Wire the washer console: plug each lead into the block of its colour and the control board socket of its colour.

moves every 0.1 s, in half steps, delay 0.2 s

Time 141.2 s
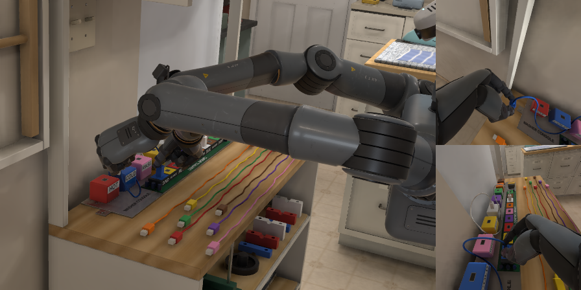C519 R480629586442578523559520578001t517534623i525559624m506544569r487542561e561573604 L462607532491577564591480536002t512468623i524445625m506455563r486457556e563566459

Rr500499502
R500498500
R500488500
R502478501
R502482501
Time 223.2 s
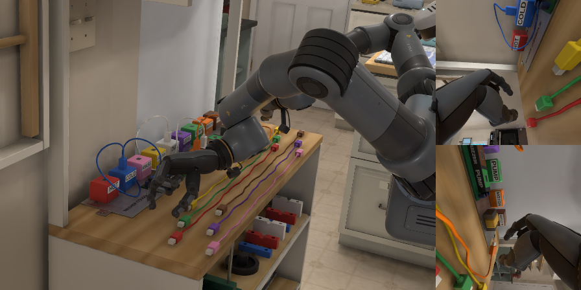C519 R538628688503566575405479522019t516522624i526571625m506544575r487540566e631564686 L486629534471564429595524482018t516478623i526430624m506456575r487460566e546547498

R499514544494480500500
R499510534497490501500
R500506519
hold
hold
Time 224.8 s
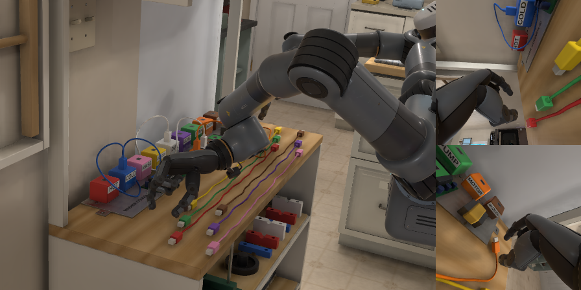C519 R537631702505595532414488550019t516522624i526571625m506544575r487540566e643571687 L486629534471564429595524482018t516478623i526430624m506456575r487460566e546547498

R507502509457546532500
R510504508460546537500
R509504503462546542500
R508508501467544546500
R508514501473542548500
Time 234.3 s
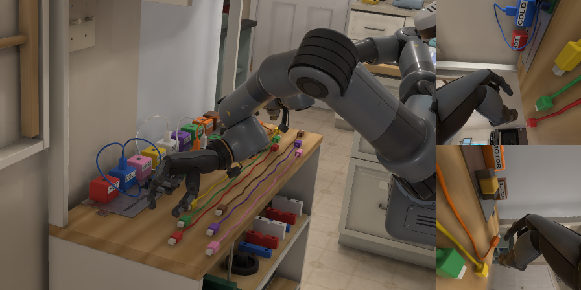C519 R546632706517564575411476540018t517522624i526570625m506544575r487540566e637570688 L486629534471564429595524482018t516478623i526430624m506456575r487460566e546547498

R499492502501478496500
R501492503504468495500
R502494501505462493500
R502496501505456491500
R502498501505454491500
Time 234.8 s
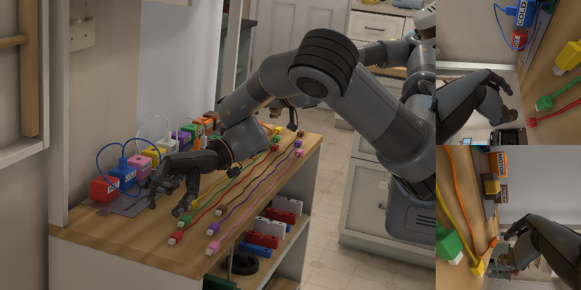C519 R546631706502561579404479519018t517522624i526570625m506544575r487540566e649575687 L486629534471564429595524482018t516478623i526430624m506456575r487460566e546547498

R503500503505454491500
R503502503505456491500e553508476
R501502503504466495500
R501502504501476496500e520480486
R501500504501480496500e507458486
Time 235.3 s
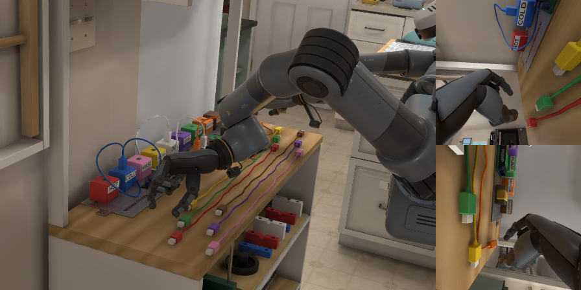C519 R545630707478558578403487482018t517522624i526570625m506544575r487540566e663580682 L486629534471564429595524482018t516478623i526430624m506456575r487460566e546547498

R501502503501480496500
R502502501501480496500
R501504503501480496500
R501504503501478496500
R503504503503478497500
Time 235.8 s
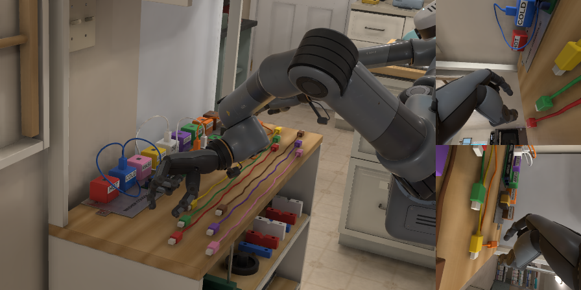C519 R545630707465557574408490463018t517522624i526570625m506544575r487540566e665570678 L486629534471564429595524482018t516478623i526430624m506456575r487460566e546547498

R503504503504476495500
R502504505504470495500
R501510504505468493500e463460485
R499512504504474495500e477486498
R499512504501482496500e488500504
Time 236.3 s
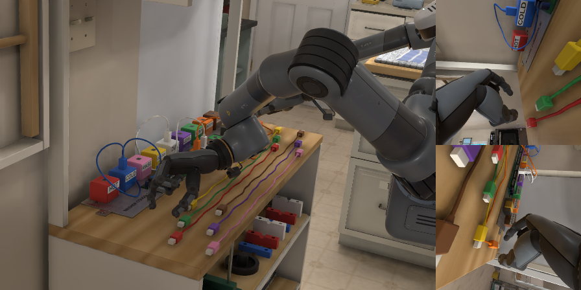C519 R545631708450557565419496441018t517522624i526570625m506544575r487540566e658555672 L486629534471564429595524482018t516478623i526430624m506456575r487460566e546547498

R501508503e494502504
Re499500502
hold
hold
R500512500503496499500
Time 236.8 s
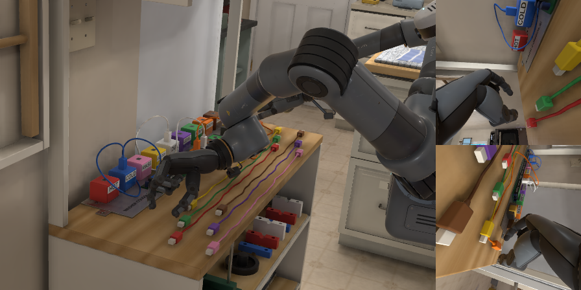C519 R544633708444557560426498433018t517522624i526570625m506544575r487540566e654553672 L486629534471564429595524482018t516478623i526430624m506456575r487460566e546546498

R499522502503492499500
R499526502502492501500
R498522499
R499514497
hold
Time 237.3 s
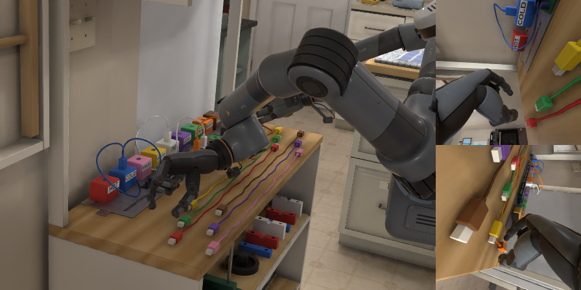C519 R544637708441556558429499429018t517522624i526570625m506544575r487540566e654556675 L486629534471564429595524482018t516478623i526430624m506456575r487460566e546546498

R500502500
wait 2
Rt499506500i499495500
hold
Rt500506500i500494500
Rt500505500i499494500
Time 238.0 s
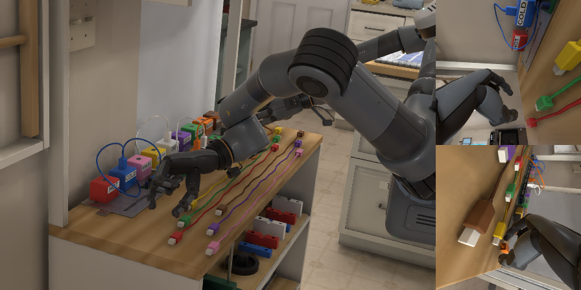C519 R544638708441556558429499430017t517524624i526570625m506544575r487540566e654558676 L486629534471564429595524482018t516478623i526430624m506456575r487460566e546546498

R502500501t500505500i499494500
Rt500505500i499493500
Rt500505500i499493500
Rt501502499i500497499
Rt501506498i500493497m500500499r500500499
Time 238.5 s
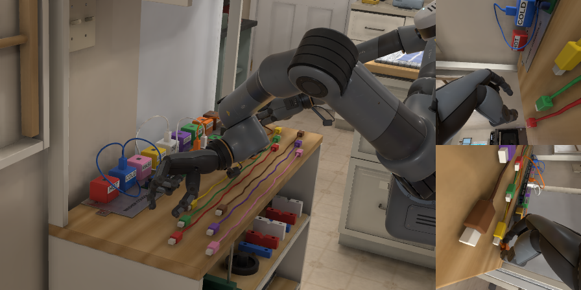C519 R544639708441556558429499430004t517532624i525561626m506544575r487540566e654558676 L486629534471564429595524482018t516478623i526430624m506456575r487460566e546546498

Ri500494497m500500497r500500497
Rt501505498i500496498
Rm500500497r500500497
Rt501504499m500500497
Ri500495499m500500497r500501498
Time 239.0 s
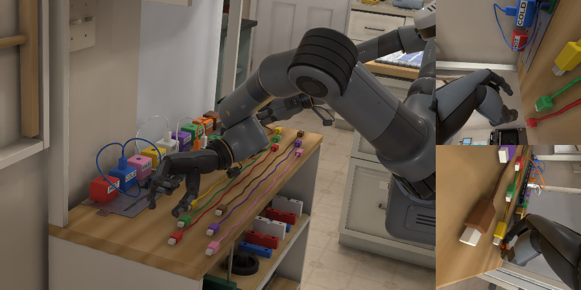C519 R544639708441556558429499430003t516533624i525560625m506544572r487540564e654558676 L486629534471564429595524482018t516478623i526430624m506456575r487460566e546546498

hold
R500494500t501507498i499492498m500500498r500501498
R499482502500502500500t501508498m500500497r500501497
R501468503497506501500
R502458505497512501500t502508498m500500497r500501497
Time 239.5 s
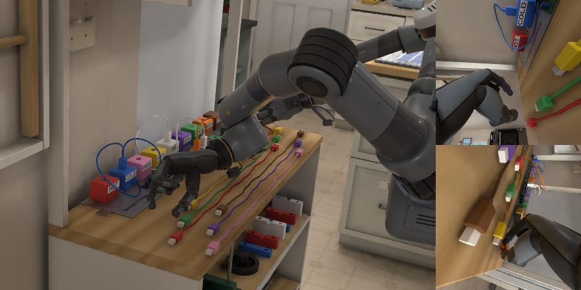C519 R544638708441556558429499430003t516532623i525560625m506544569r487541561e654557676 L486629534471564429595524482018t516478623i526430624m506456575r487460566e546546498

R502454505497514501500m500501498
R502456505497512501500i499492497m500501498
R502462505499510502500
R501472503499506502500
R499482502
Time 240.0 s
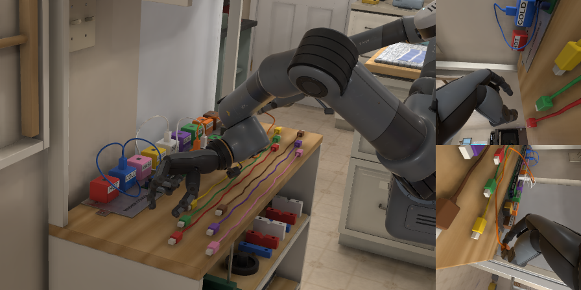C519 R544627710447557563422497437003t516533623i525559625m506545564r486543557e655549668 L486629534471564429595524482018t516478623i526430624m506456575r487460566e546546498

R499492502
hold
hold
hold
R501496504500504500500
R499492510498510499500
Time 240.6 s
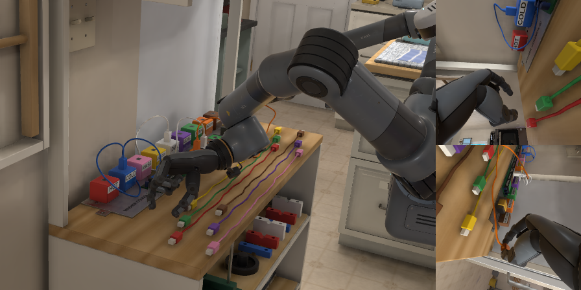C519 R544624710448557564421496438003t516533623i525559625m506545564r486543557e655548667 L486629534471564429595524482018t516478623i526430624m506456575r487460566e546546498

R496488518496518501500
R495486521495524502500
R495484521495524502500
R496486518496522501500
R498490512496520501500
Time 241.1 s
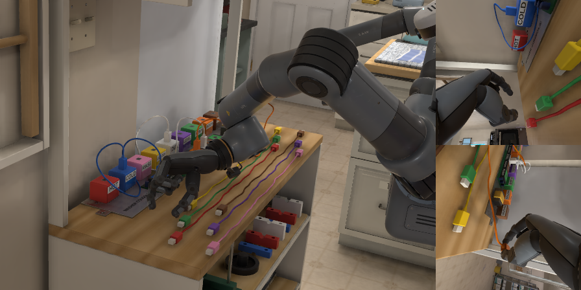C519 R544621714457558569413494450003t516533623i525559625m506545564r486543557e653546665 L486629534471564429595524482018t516478623i526430624m506456575r487460566e546546498

R497494508497518501500
R495492509497518503500e500506506
R495494509495520502500e515526522
R495492507495522502500e529544538
R495494502495520502500e532554543
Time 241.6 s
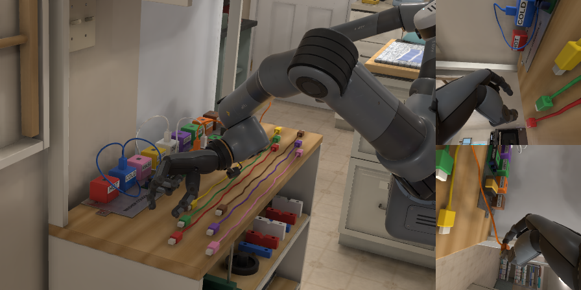C519 R543619718471561574405491470003t516533623i525559625m506545564r486543557e651546666 L486629534471564429595524482018t516478623i526430624m506456575r487460566e546547498

R494496498497516503500e526554541
R495498496497514503500e519550536
R493496495497514503500e512546532
R493498495497512501500e507542528
R496498494497510501500e505538523
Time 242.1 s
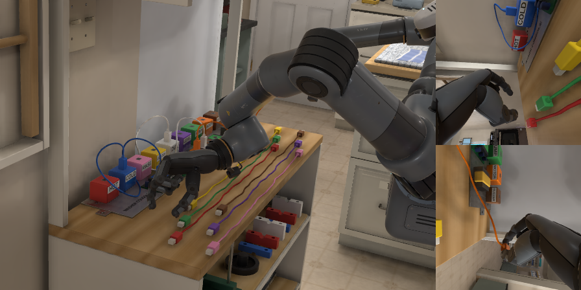C519 R542618718481563575402488486003t516533623i525559625m506545564r486543557e657559676 L486629534471564429595524482018t516478623i526430624m506456575r487460566e546546498

R496496494497510501500e502532518
R496498492497510501500e498530516
R494498487497514503500
R490494480496518505500e485524520
R490492473496520505500t503509498i499491497e480524521
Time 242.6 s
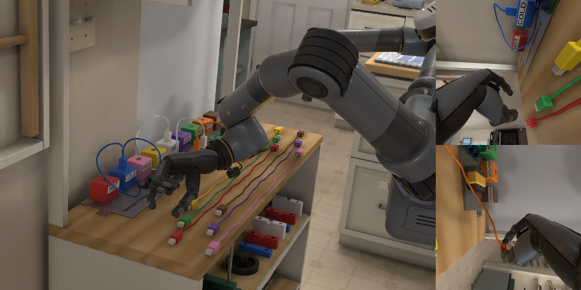C519 R542617716487565575401486495003t516533623i525559625m506545564r486543557e658567680 L486629534471564429595524482018t516478623i526430624m506456575r487460566e546547498

R492488470496520505500t503510497i499490496e477518517
R494490468496518505500t503509498i499491497r500500499e476512513
R495486466496516505500t503510497i499490496e477508511
R499488468496516505500t503512497i499488496
R501486473496514505500t502508498i499492497m500500499
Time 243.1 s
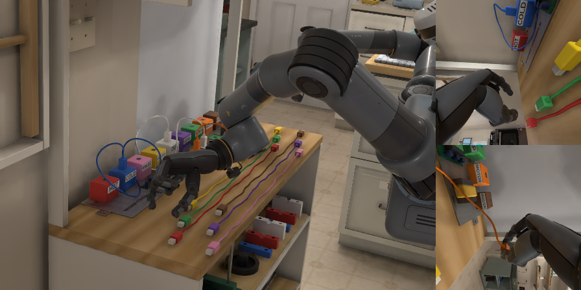C519 R540615708498568573403481514003t517533623i525559625m506545564r486543556e651572685 L486629534471564429595524482018t516478623i526430624m506456575r487460566e546547498

R502486475497510503500
R502486477497508501500
R502490482499508502500
R503492486499506502500
hold
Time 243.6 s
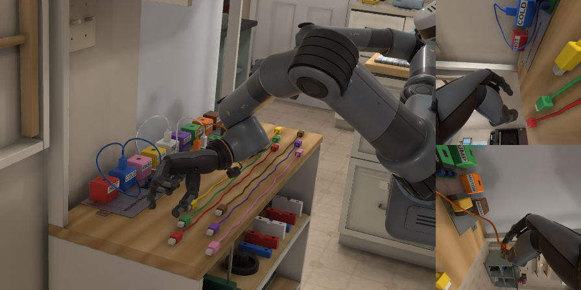C519 R541612701503570571405479524003t517533623i525560625m506545563r486543556e647572686 L486629534471564429595524482018t516478623i526430624m506456575r487460566e546547498

R501498496
hold
hold
R501496504499502502500
R502484520494510511500t502509498i499491497
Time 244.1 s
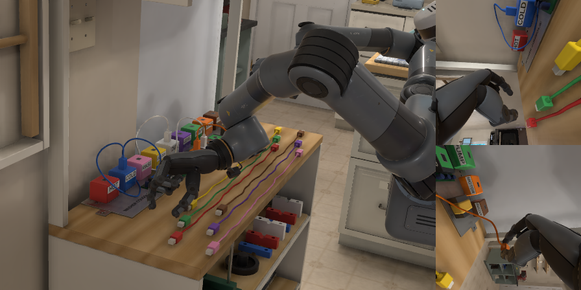C519 R541612700503570571406478526003t517533623i525560625m506545563r486543556e647572686 L486629534471564429595524482018t516478623i526430624m506456575r487460566e546547498

R503468539487518519500i499490497
R502456547481524529500
R500452549477530536500
R489452537476534538500
R479454522475536540500t503510497
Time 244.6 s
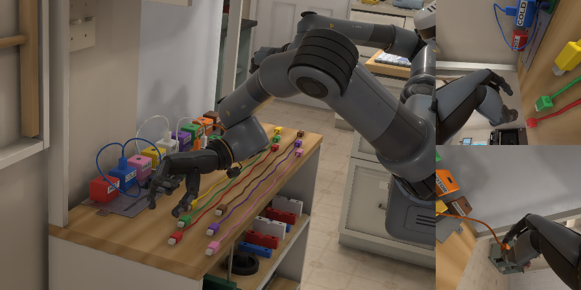C519 R541604708500578563415467542003t516533624i525559625m506545563r486543556e649571686 L486629534471564429595524482018t516478623i526430624m506456575r487460566e546547498

R470458507475536540500t503511497i499489496
R463462496475534540500
R460468486477534541500t502509497i499490496
R459474479477536541500t503511497i499488496
R459482473475536540500t503514496i499486495
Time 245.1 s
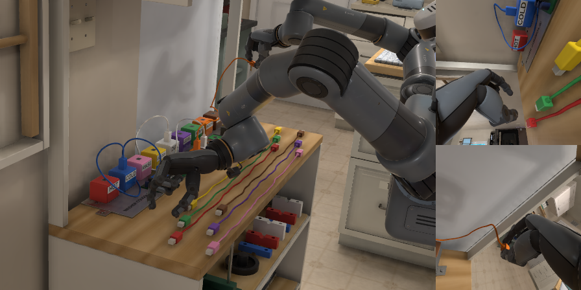C519 R534594711487589544450456574002t517533624i525559625m506545563r486543556e642571687 L486629534471564429595524482018t516478623i526430624m506456575r487460566e546547498

R458488468475536540500t504516495i499485494
R461496467475534540500t504518494i499483493
R464504464475534540500t504519493i499481492
R468510463475536540500t504520492i498480491e453498496
R469516462475536540500t504520493
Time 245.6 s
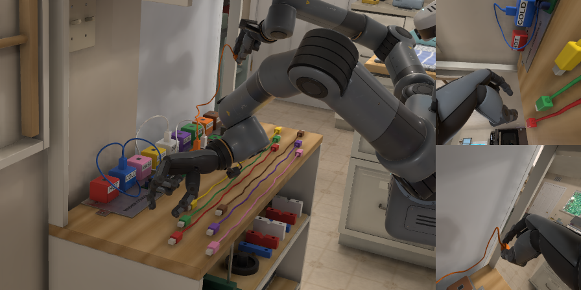C519 R521591702463588530498467595002t516534623i525559625m506545563r486543556e624571688 L486629534471564429595524482018t516478623i526430624m506456575r487460566e546547498

R471524460475534540500
R473532461475534540500
R476538460473534539500t505517495i498483493
R478544459473536541500t505514496i499485494
R481552457475536542500t505513496i499487495
